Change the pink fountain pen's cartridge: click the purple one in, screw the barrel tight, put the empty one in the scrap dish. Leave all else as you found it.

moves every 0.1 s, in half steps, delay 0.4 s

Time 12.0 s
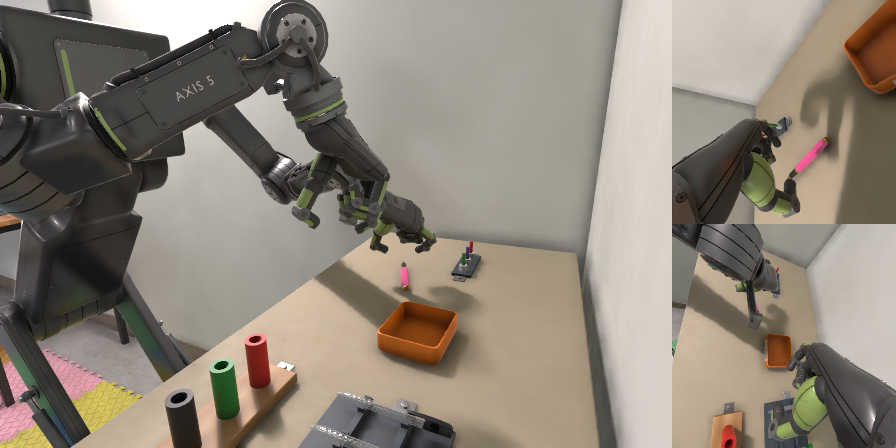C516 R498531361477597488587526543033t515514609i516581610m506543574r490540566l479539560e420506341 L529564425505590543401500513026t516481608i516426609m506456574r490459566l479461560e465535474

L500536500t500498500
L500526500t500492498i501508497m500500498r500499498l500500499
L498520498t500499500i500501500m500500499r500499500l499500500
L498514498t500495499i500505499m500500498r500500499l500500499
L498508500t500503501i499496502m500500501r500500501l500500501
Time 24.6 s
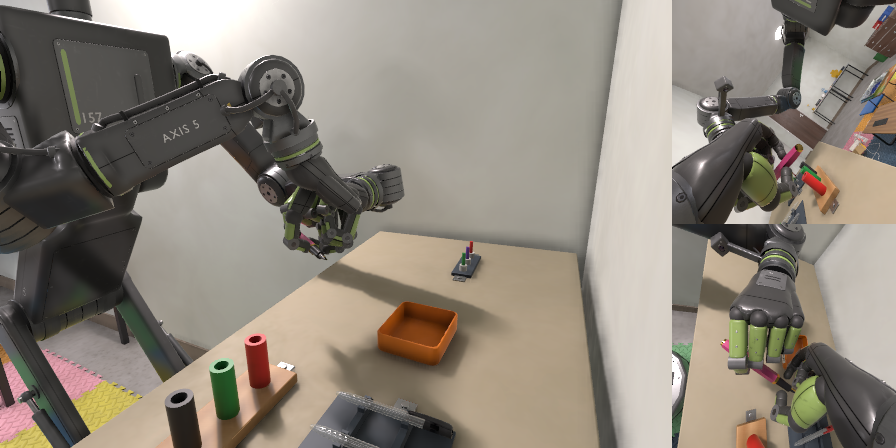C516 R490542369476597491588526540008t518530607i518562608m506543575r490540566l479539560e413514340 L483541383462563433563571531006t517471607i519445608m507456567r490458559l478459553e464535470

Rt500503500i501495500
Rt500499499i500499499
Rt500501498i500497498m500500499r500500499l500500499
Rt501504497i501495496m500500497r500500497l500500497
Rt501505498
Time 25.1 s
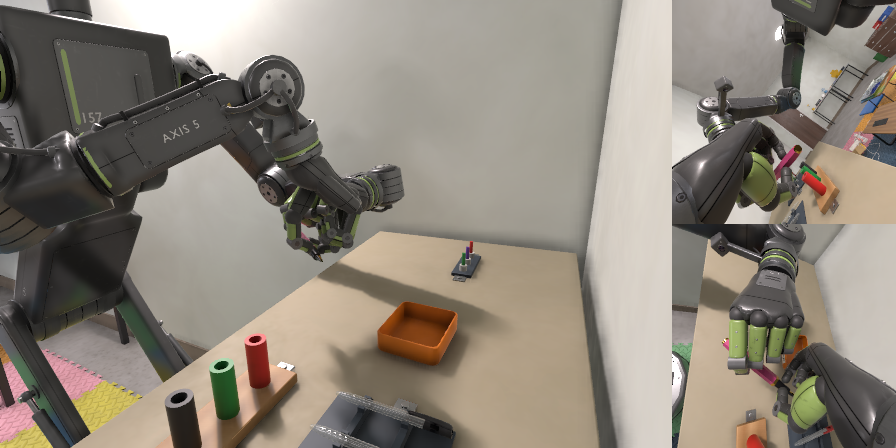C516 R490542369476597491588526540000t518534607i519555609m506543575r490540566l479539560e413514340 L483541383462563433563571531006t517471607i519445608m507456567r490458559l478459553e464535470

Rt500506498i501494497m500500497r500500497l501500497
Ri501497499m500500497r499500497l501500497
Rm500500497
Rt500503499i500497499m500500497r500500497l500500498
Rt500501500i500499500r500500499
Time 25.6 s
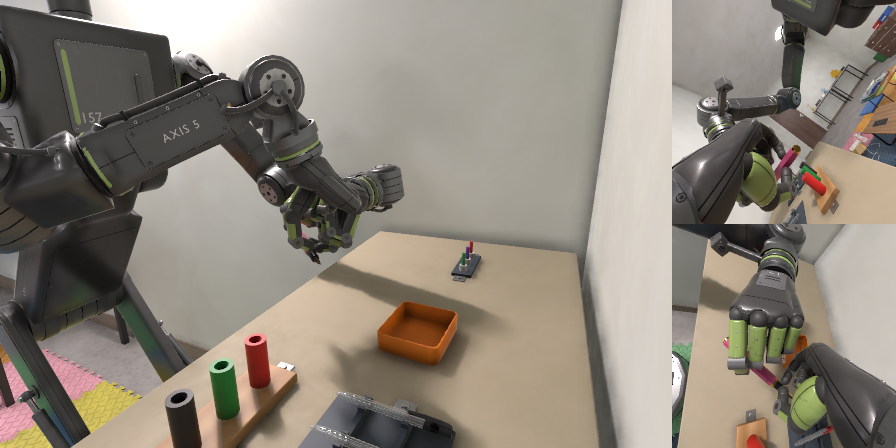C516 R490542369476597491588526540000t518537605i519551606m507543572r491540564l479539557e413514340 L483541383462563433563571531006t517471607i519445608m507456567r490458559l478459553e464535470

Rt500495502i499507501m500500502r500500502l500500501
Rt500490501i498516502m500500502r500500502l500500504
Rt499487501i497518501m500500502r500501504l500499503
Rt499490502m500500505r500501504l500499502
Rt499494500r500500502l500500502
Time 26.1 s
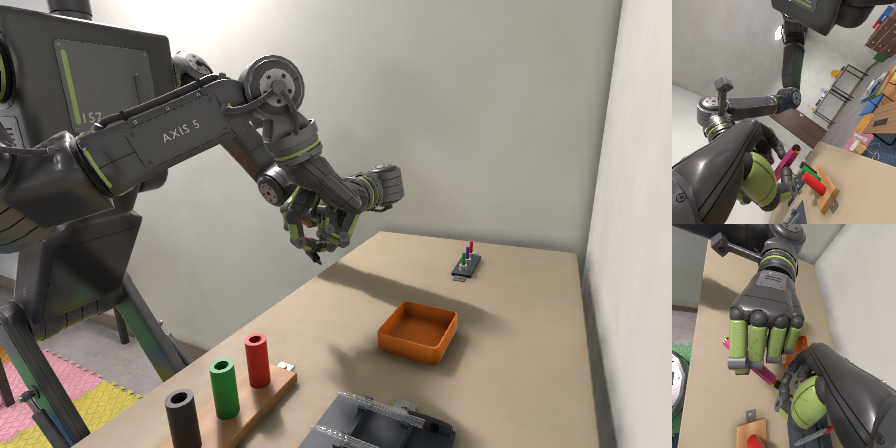C516 R490542369476597491588526540000t518538605i520550606m507543568r490540560l479539554e413514340 L483541383462563433563571531006t517471607i519445608m507456567r490458559l478459553e464535470

Rt500498500r500500502
hold
Rl500500501
hold
hold
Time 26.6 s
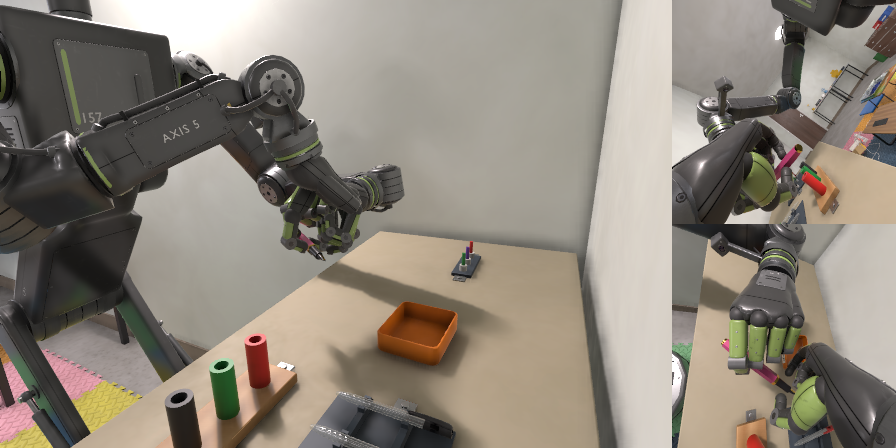C516 R490542369476597491588526540017t517525607i517569607m507543574r490541565l479539558e413514340 L483541383462563433563571531006t517471607i519445608m507456567r490458559l478459553e464535470

hold
R498502500
R498504500
R496506501
R496508501
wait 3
Rt501505500i501495500
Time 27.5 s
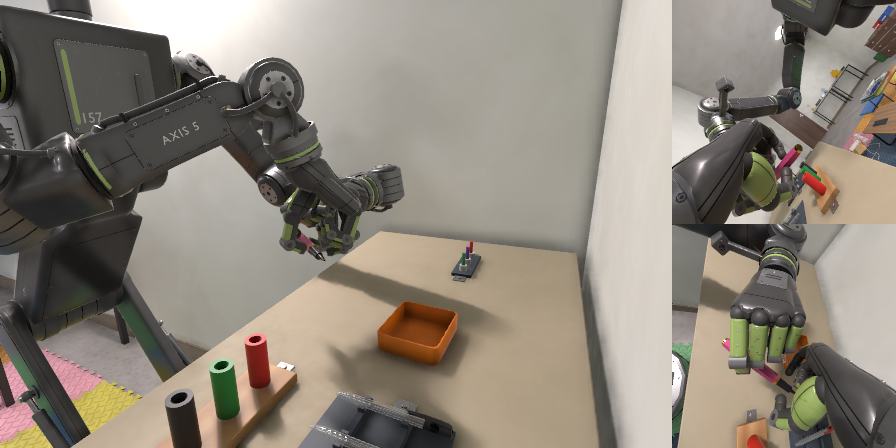C516 R490543369476597491588526540017t517524607i517569607m507543574r490541566l478539560e413515340 L483541383462563433563571531006t517471607i519445608m507456567r490458559l478459553e464535470

hold
hold
Rt500502500i500495501
hold
Rt499502500i500495500
Rt500503500i501494500
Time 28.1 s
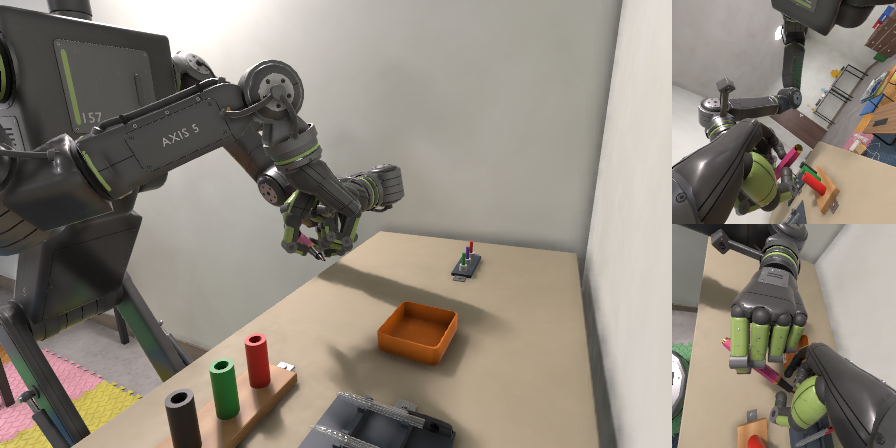C516 R490543369476597491588526540010t518529607i518565607m507543574r490541566l478539560e413515340 L483541383462563433563571531006t517471607i519445608m507456567r490458559l478459553e464535470

Rt500503500i501494500
Rt500503500i501495500
Rt500503499i501494499
Rt500499499i500498499
Rt500501498i500497497m500500499r500500499l501501499 Lt501498499i500503499
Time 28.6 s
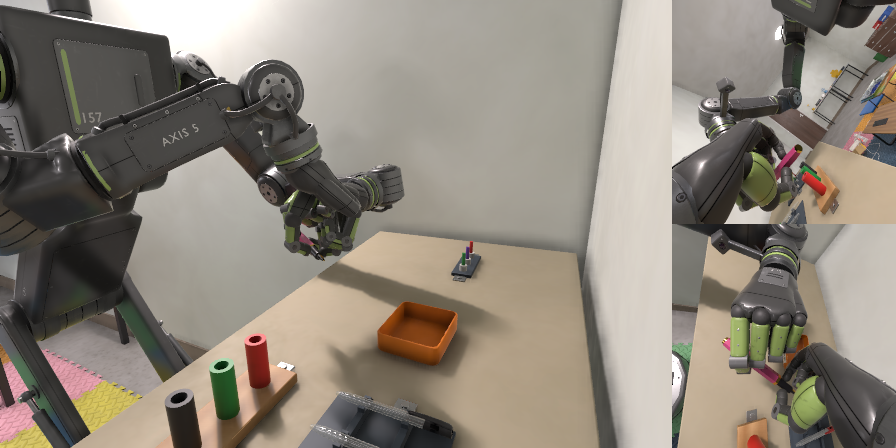C516 R490543369476597491588526540003t517532607i519557609m507543574r490541566l478539560e413515340 L483541383462563433563571531006t517471607i519445608m507456567r490458559l478459553e464535470

Rt501505497i501495496m500500497r500500497l501500497
Rl501500497
Ri501495498m500500497r500500497l501500497
Ri501494498m500500497r500500497l501500497
Rt500504498m500500497
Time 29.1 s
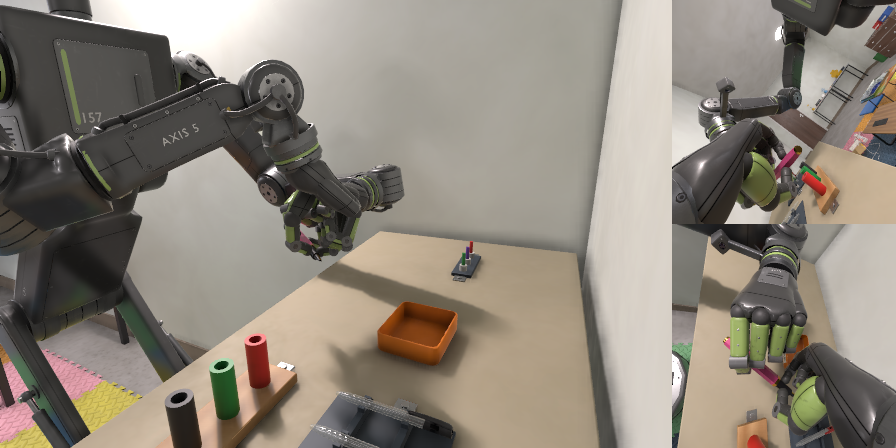C516 R490543369476597491588526540001t518533606i519555608m507543573r490541565l479539558e413515340 L483541383462563433563571531006t517471607i519445608m507456567r490458559l478459553e464535470

Ri501494497m500500497r500500497l500500498
hold
Rm500500497r499500497l500501498 Lt500499500i500502500r500501501l501500501
Lt501504507i498492510m500500502
Rm500500497r500501498 Lt499518515i496471517m500501503r500500502
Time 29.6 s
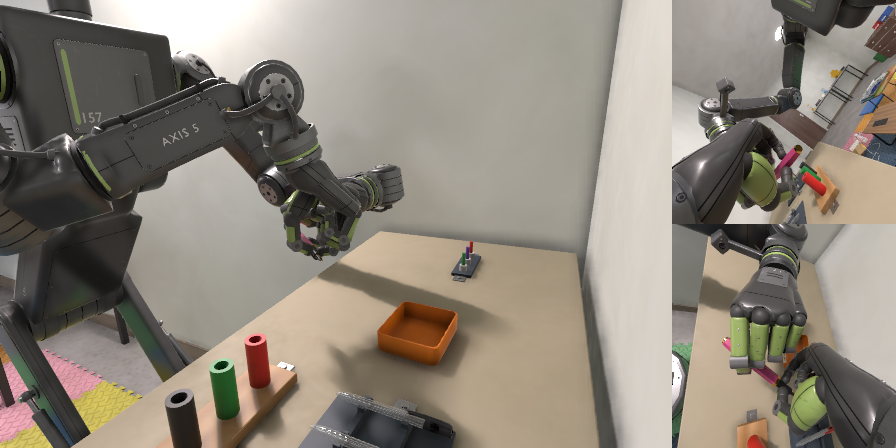C516 R490543369476597491588526540000t518534606i519555608m507544569r491540561l479539554e413515340 L483541383462563433563571531006t518471607i519445608m507456567r490458559l478459553e464535470

Rm500500497l500501499 Lt498534516i495456514m500501505r500500502l500500502
Lt498532509i499461504m500500506
Rm500501498r499501499 Lt499523500i501480498r499500502l501502504
Lt499511498i502492498r499500502l501502503
Rl500501499 Ll500501503
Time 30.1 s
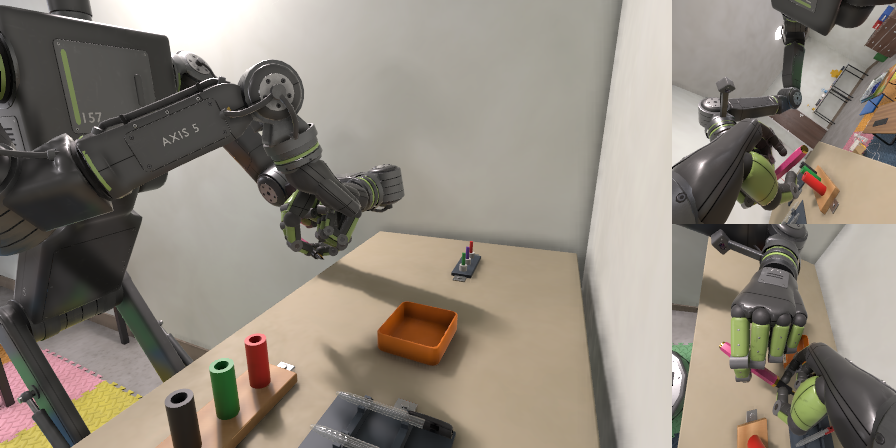C516 R490543369476597491588526540000t518534606i519555608m507544564r490541558l479540552e413515340 L483541383462563433563571531037t517489623i514417626m507457570r490458561l479459555e464535470

Rm500501500r500501499 Lr500500502
Li500498499
L501498504t500489501i500512501r500501502
L504490511t500483501
L511480524t500485501i500512500r500501501
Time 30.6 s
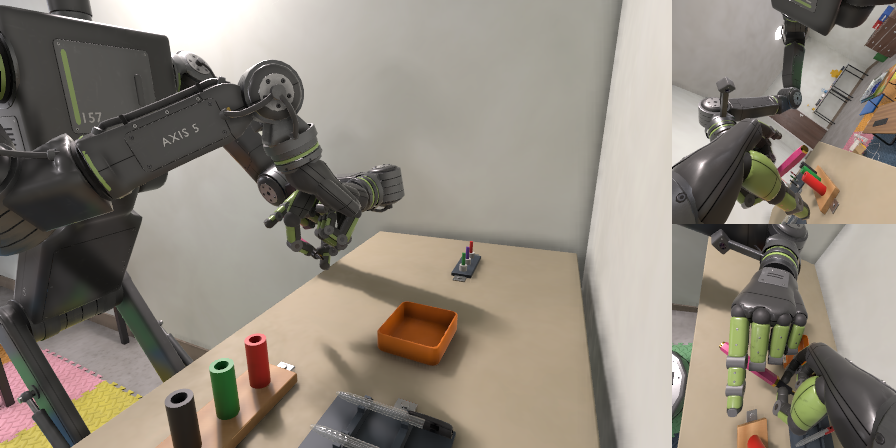C516 R490543369476597491588526540001t518534606i519555608m507545562r490542557l478542551e413515340 L483541383462563433563571531072t515512623i516395624m507456574r490459564l479461559e464535470

L519468539t499487500i499511500
L525466542505496495500t499486500i499513500
L527470531511488485500t500493500i500512500
L528482517519480475500t500495500i500505500
R496500499502504498500 L531496502527472464500t500497500i500503500
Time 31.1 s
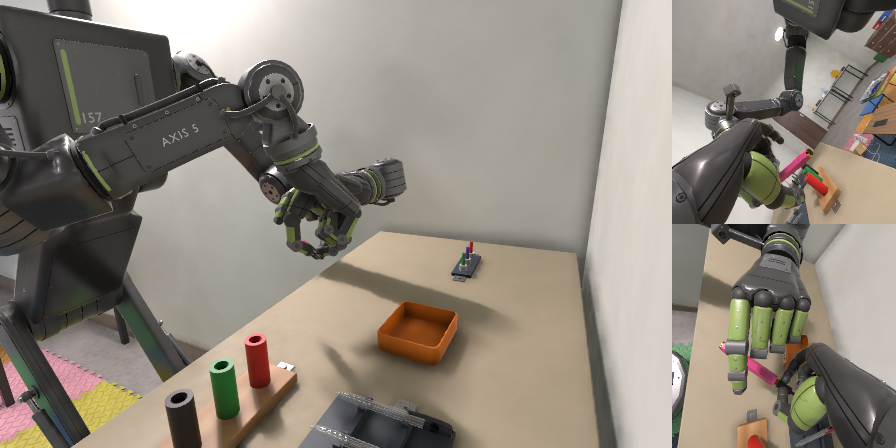C516 R490543369476597491588526540001t518534606i519555608m507545563r490542556l478542551e413515340 L485536388462563433563571531046t515495624i515411625m507456574r490460566l479461559e466534473

R491500498505510495500 L533502493531464453500
R487500497510516490500 L535500491528462447500t500499500i500503500
R485500495514522487500 L538494494523464444500t501495499i501508499m500500498r500500499l500500499
R482500494516526486500 L542488497518464441500t500499500i501500500m499500500r500500501l501500500
R482500494518526488500 L543482499512466440500i500498500
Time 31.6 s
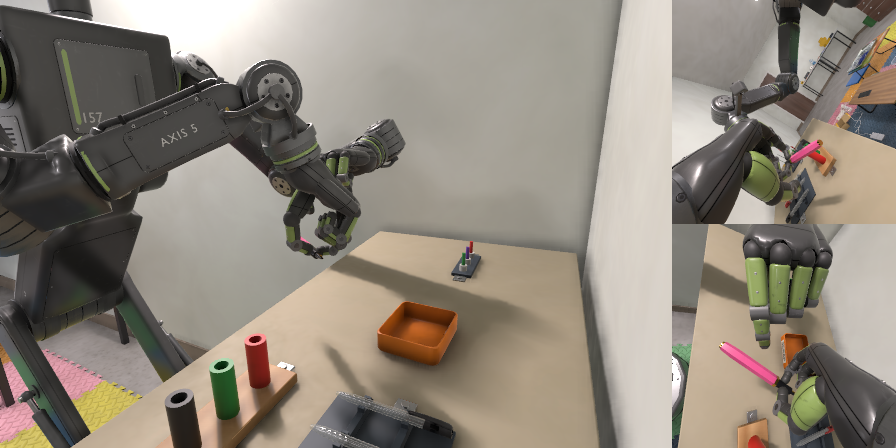C516 R490543369477597493590524537001t518534606i519555608m507545563r490542556l478542551e412516339 L496533392496582443570543557030t515485624i515422625m507456574r490460566l479461559e470531483

R483500496518526488500 L543478501509470437500m500500501r500500501l500500501
R483500496518526488500 L541470501505472436500t500501500
R483502496518528490500 L538462504502476432500
R483502496521528492500 L534456505500480431500
R483500496521526492500 L529450504497484429500
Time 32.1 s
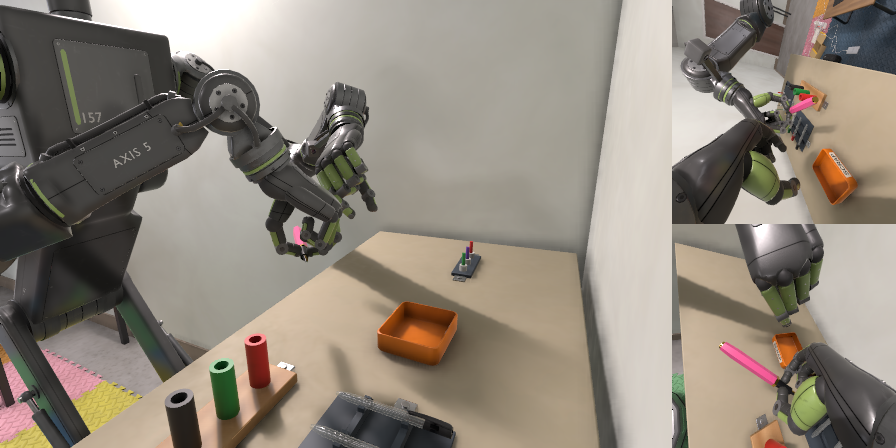C516 R486543368489599511598508518001t518534606i519555608m507545563r490542556l478542551e401523336 L509529392556575464557497582028t515483624i515424625m506456574r490460566l479461559e473528488

R483500496521526492500 L521446502495490429500
R483502496521526493500 L513442501493494430500e484516503
R483502496521526493500 L506442499493498430500
R483502496523526495500 L497442497495504427500
R485502495523524495500 L491444496495508427500
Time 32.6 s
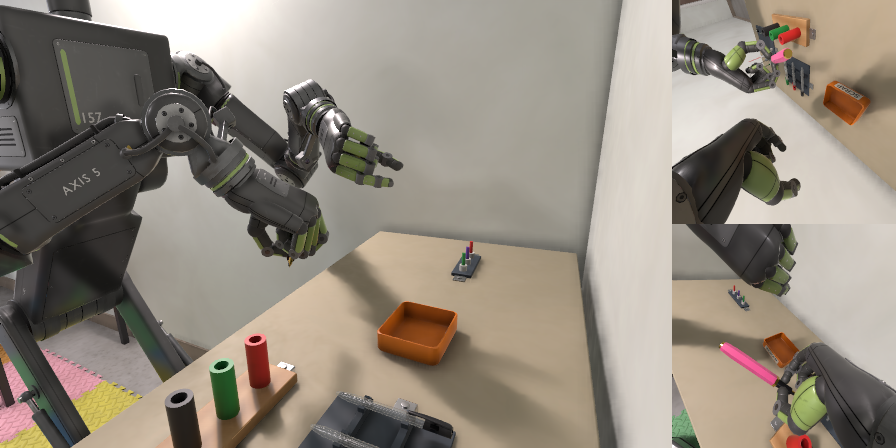C516 R482542367503595531600499493001t518534606i519555608m507545563r490542556l478542551e389531336 L520515393594525476531470590029t515484624i515423625m506456574r490460566l478461560e471529490

R485504497522522497500 L483446496497512429500
R487504499518518498500 L474452495500516431500
R489502498514514497500 L466458495502520432500
R494502499508508498500 L462464494504522432500
L455470491508526433500
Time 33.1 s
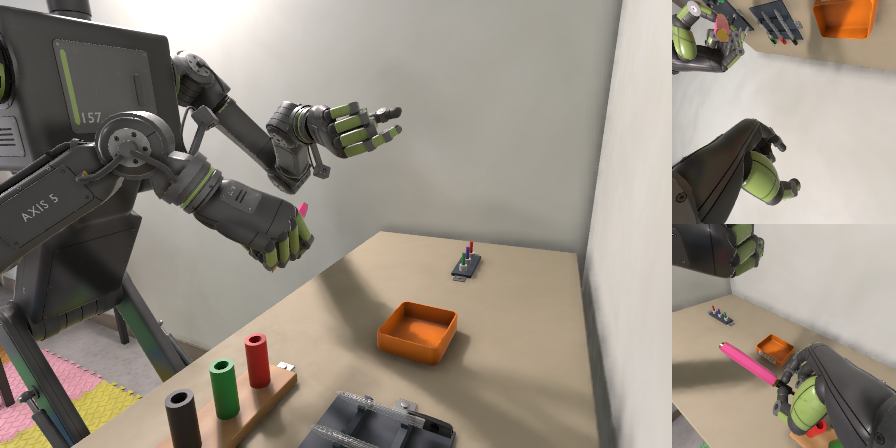C516 R479542367516586548595499470001t518534606i519555608m507545563r490542556l478542551e379537339 L518496391588461471512460591029t515484624i515423625m506456574r490460566l478461560e466533494

L451480490513528434500
L449488492515528437500
L450496494520528439500
L450504496524528438500
L451512498526528441500
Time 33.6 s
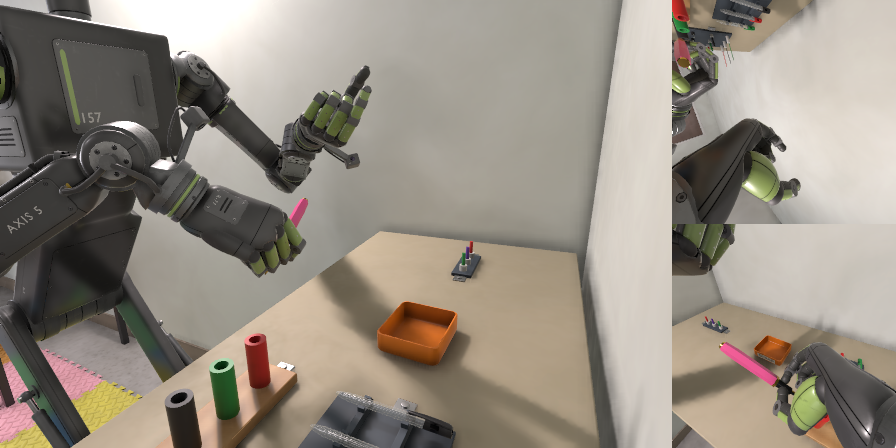C516 R478542366521583552593500464001t518534606i519555608m507545563r490542556l478542551e377539340 L506485388542422453504450586029t515484624i515423625m506456574r490460566l478461560e465532501

L453520500529526443500
L459528501533522442500
L464534504535520443500
L471538508537518445500e543404521
L478540511538514447500
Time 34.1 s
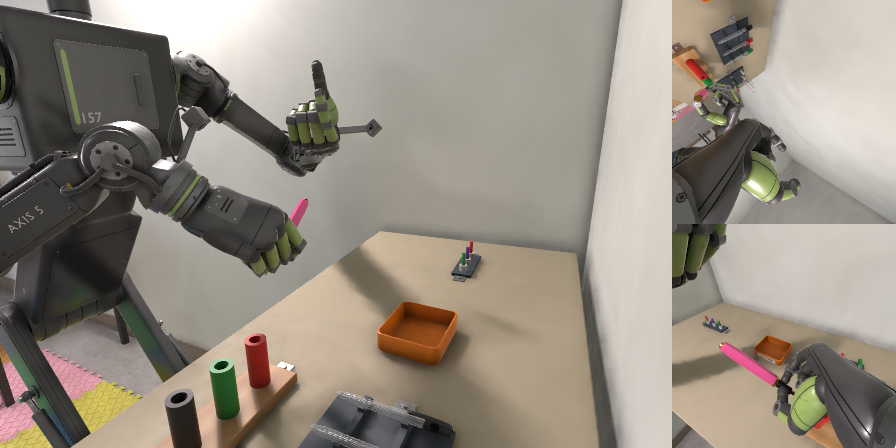C516 R478542366520583552593500464001t518534606i519555608m507545563r490542556l478542551e377539340 L491487386484428432491433573029t515484624i515423625m506456574r490460566l478461560e473520508

L484542514540510447500
L489544517542506446500
L498544521543502444500
L505544523543498444500
L514540526541494442500
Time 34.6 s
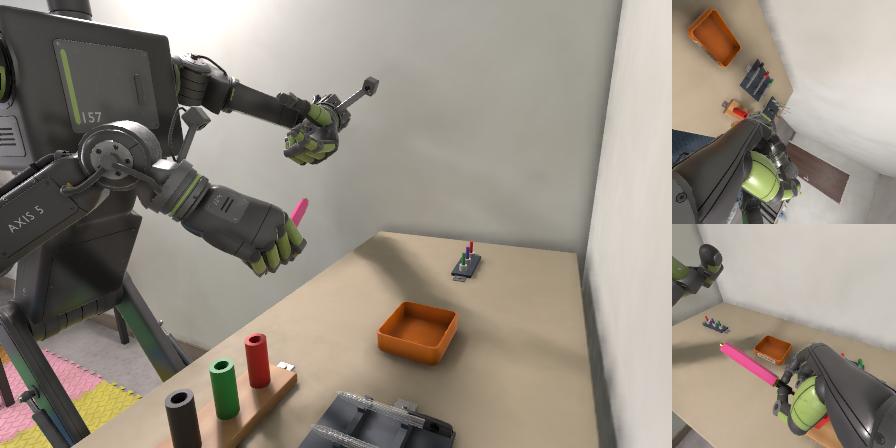C516 R478542367520583552593500464001t518534606i519555608m507545563r490542556l478542551e377539340 L483498388447473420462422551029t515484624i515423625m506456574r490460566l478461560e482499513

L520536526538490441500
L521532522535488445500
L517528515529486453500
L508526498519490465500
L496526480508494482500
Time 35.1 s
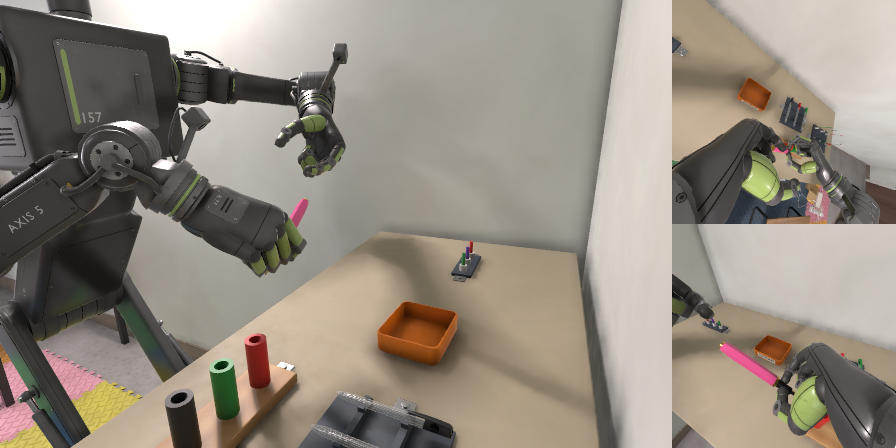C516 R478542367520583552593500464001t518534606i519555608m507545563r490542556l478542551e377539340 L486512394452534419424439520029t515484624i515423625m506456574r490460566l478461560e485484514

L491524475503498493500
L490518480
L491512488
hold
hold
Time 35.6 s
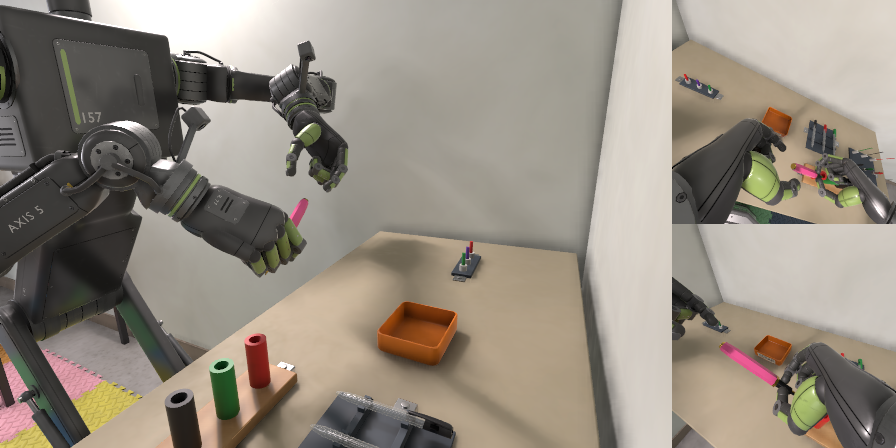C516 R478542366520583552593500464001t518534606i519555608m507545563r490542556l478542551e377539340 L488519393469556423409458506029t515484624i515423625m506456574r490460566l478461560e488485507

hold
L498502498501496504500t500495500i500505500
L498504498504492509500
L498508498506488519500t500495500
L498510498508486527500t501500500i500501500
L497512497509484531500t500496499i500504499m500500499r500500499l501500499
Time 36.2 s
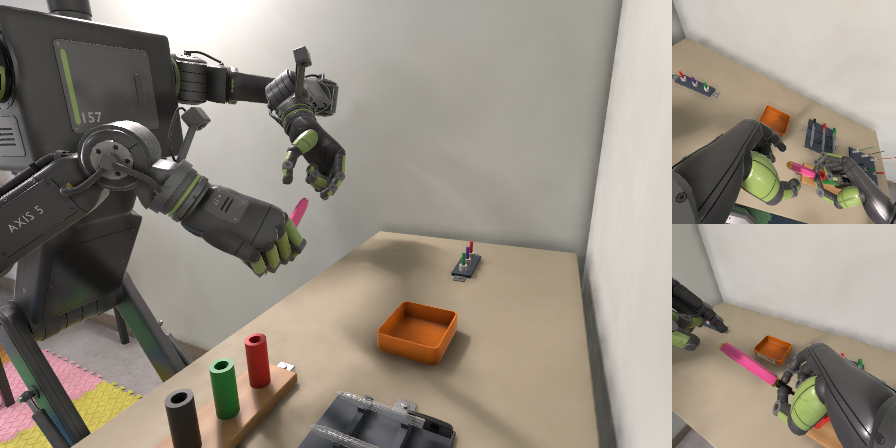C516 R478542367520583552593500464001t518534606i519555608m507545563r490542556l478542551e377539340 L487521392469556423409458506029t515484624i515423625m506456574r490460566l478461560e488487505

L497512497509482531500t500498500i500502500m500501500l501500500
L497512497509482533500t500497500i500503500l500500499
L497512497511482532500t500500501i500500501m500500501l500500501
L495512497510482529500t500497500i500503500l500500499
L495512495507484525500t499500500i500499500l501500500
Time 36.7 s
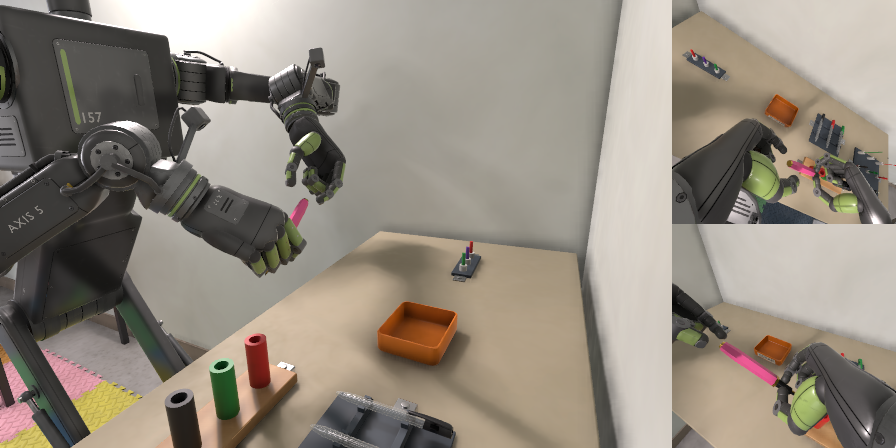C516 R478542366520583552593500464001t518534606i519555608m507545563r490542556l478542551e377539340 L487523391467554422421439491020t515478624i515429625m506456573r490460566l479461559e490486501

L494514489506490519500e506494478
L490516484502494512500t500501500l500500501e505494476
R498500500 L487516478
L489516478
L490512484500500500500
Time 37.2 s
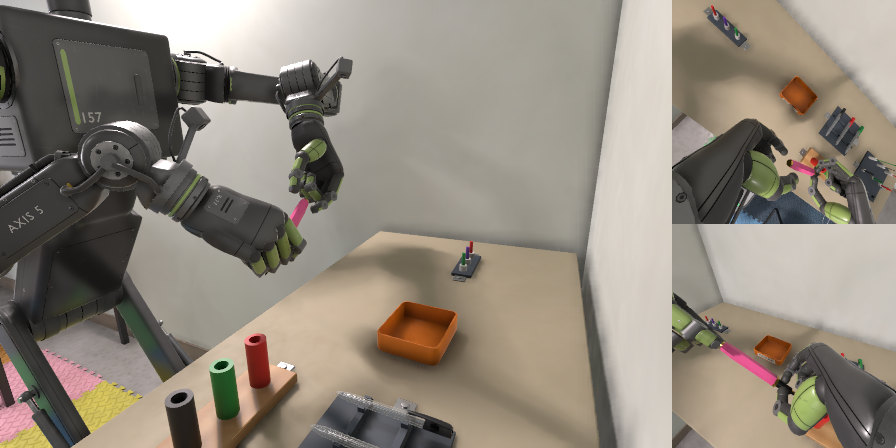C516 R478542366520583552593500464001t518534606i519555608m507545563r490542556l478542551e377539340 L486526389465551421442422475017t515476624i515431625m506457574r490460566l479461559e491487496

L494508491
hold
L498504498
L498502500
hold
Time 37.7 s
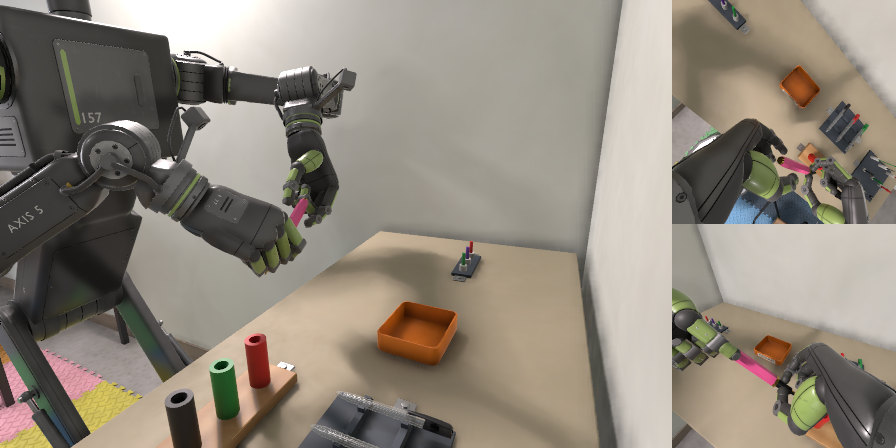C516 R478542366520583552593500464001t518534606i519555608m507545563r490542556l478542551e377539340 L484529384465550421446420473018t515476624i515429625m506456574r490460566l478461560e492488491

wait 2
Lt500495500i500504500
L500500498
Li500504500
Lt500496500i500505500
L498502500t500496500
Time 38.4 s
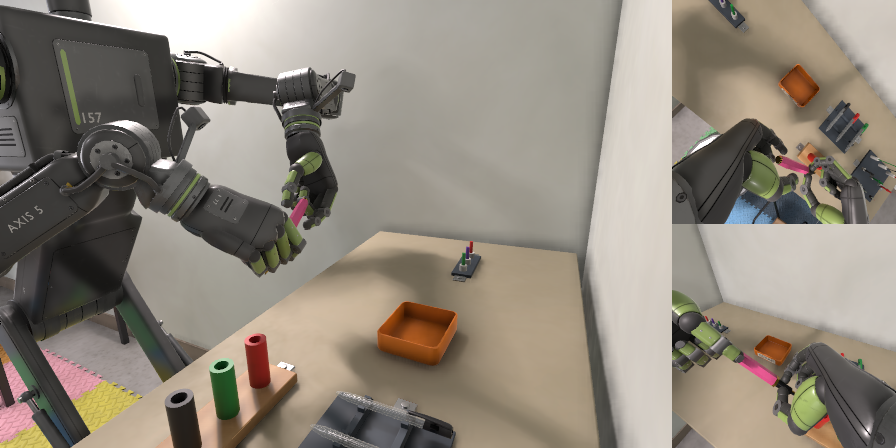C516 R478542366520583552593500464001t518534606i519555608m507545563r490542556l478542551e377539340 L484529384465550421446420473018t515476624i515429625m506456574r490460566l478461560e492488490

Li500505500
Lt500496500i500505500
Lt500496500i500505500
Lt500496500i501505500
Lt499500500i500502500
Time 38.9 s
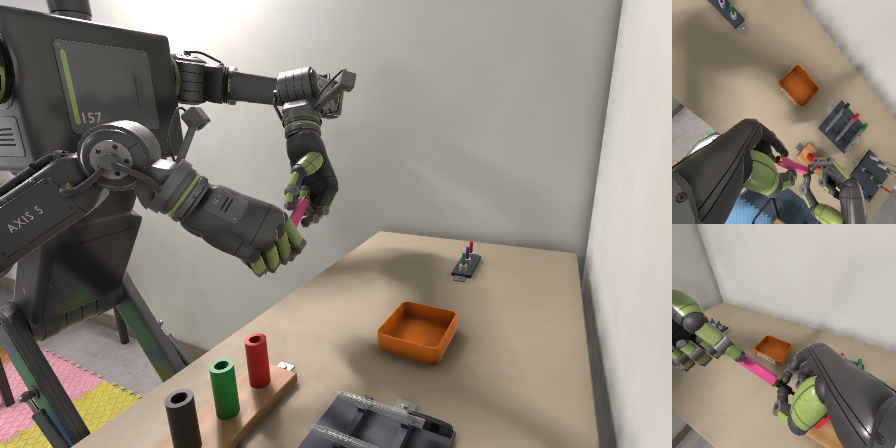C516 R478542366520583552593500464001t518534606i519555608m507545563r490542556l478542551e377539340 L484529383465550421446420473008t515469624i516436625m506456574r490460566l478461560e492488490

Lt500495498i501505498m500500499l501500499
Lt501490496i502510496m500500497r500500497l501500497
Lt501486495i502512495
Lt501488496m500500497r500500497l501500497
Lm500500497r500500497l501500497
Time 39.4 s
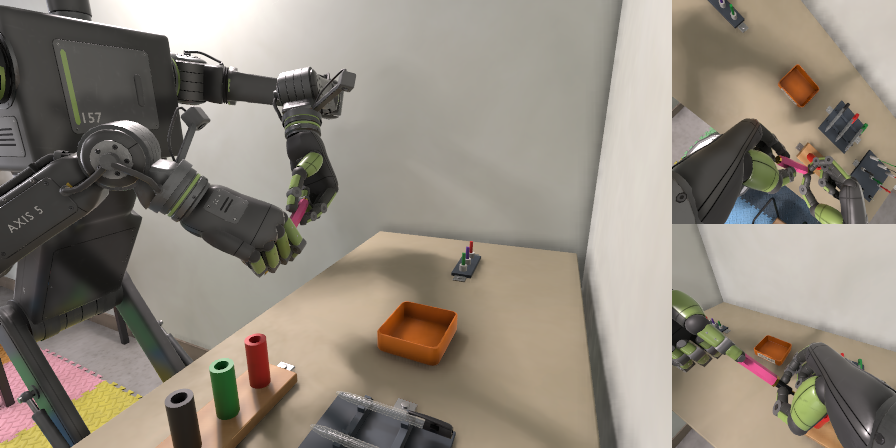C516 R478542366520583552593500464001t518534606i519555608m507545563r490542556l478542551e377539340 L484529383465550421446420473004t515467625i516441626m506456574r490460566l478461560e492488490

Lm500500497
Lm500500497r500500497l500500498
Lm500500497r500499497l500500498
hold
Lt502485495i503514495m500500497r500499498l500499498
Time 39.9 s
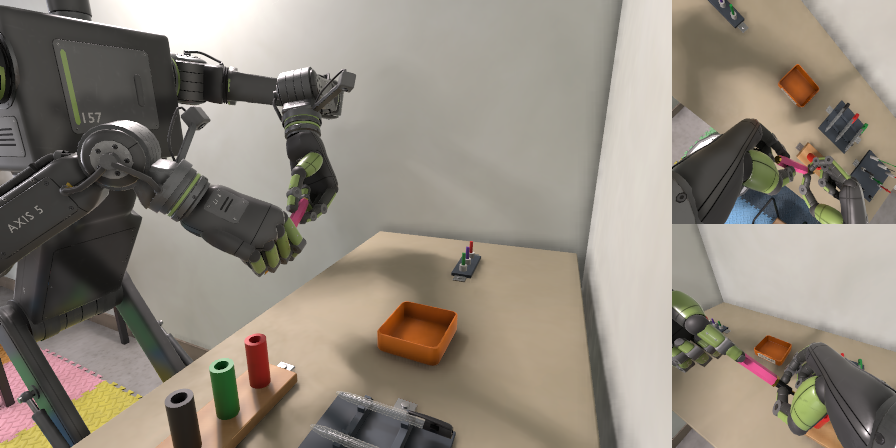C516 R478542366520583552593500464001t518534606i519555608m507545563r490542556l478542551e377539340 L484529383465550421446420473002t515466624i516442625m507456570r490460561l479461555e492488490

Lt503478491i504521491m500500497
Lt503476491i504523490m500500497r500499499
Lm500499498r500499499l500499499
hold
hold
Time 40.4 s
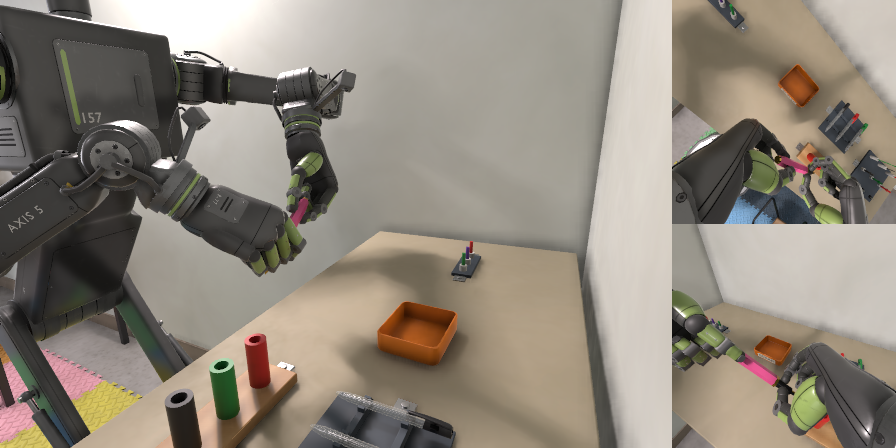C516 R478542366520583552593500464001t518534606i519555608m507545563r490542556l478542551e377539340 L484529383465550421446420473001t515465624i517442625m507456566r490459558l479460553e492488490

Rt500506497i501493496m500500501l500500501 Lr499499499l500499499
Rt501512494i502488492m500499502r500500501
Rt502516490i504484488m500499501
hold
Rt502518490i503482488m500500499r500501499
hold
Rm500501499l500500499
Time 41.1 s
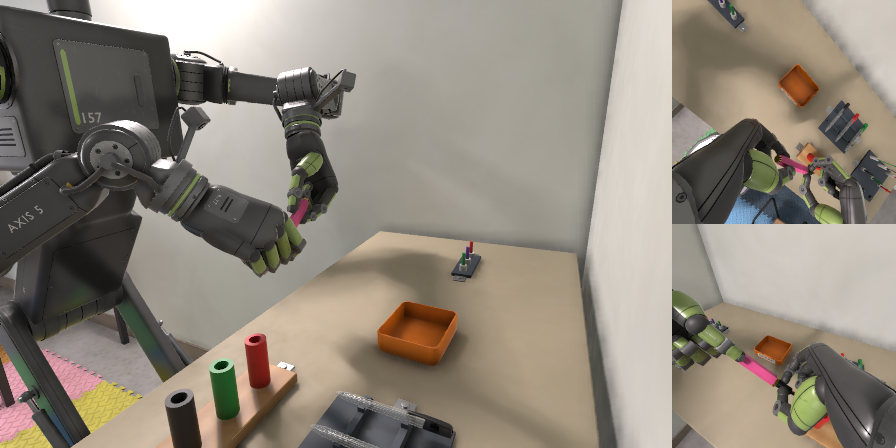C516 R478542366520583552593500464000t518534606i520554608m507545564r490542557l478542551e377539340 L484529383465550421446420473001t515464624i516442625m507455563r490458556l478458551e492488490

L496498501502498498500
L494496499505496497500
L493494497507496494500
L491492498507496492500
L493492497505496495500
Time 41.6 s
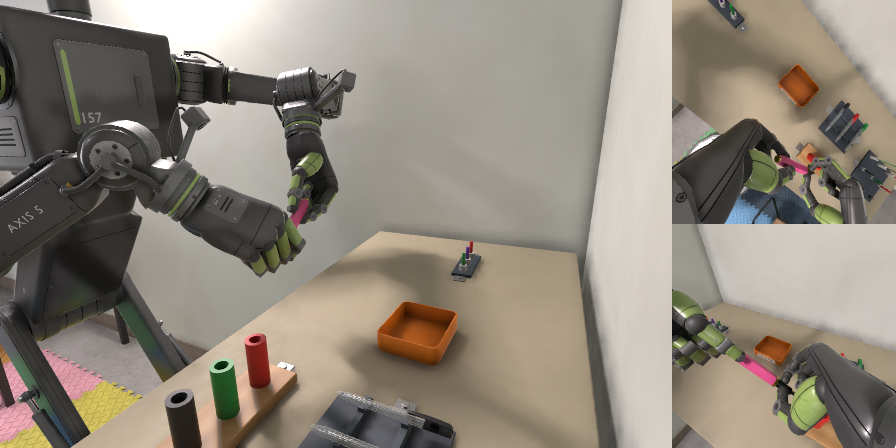C516 R478542366521583552593500464000t518535606i519554609m507545563r490543556l478542551e377539340 L484529383466551421446421473001t516464624i516442625m507455563r490458556l478458551e492488490

L496496499503498497500
hold
L498500502502498500500
L497500503504492509500
L497500503508488517500
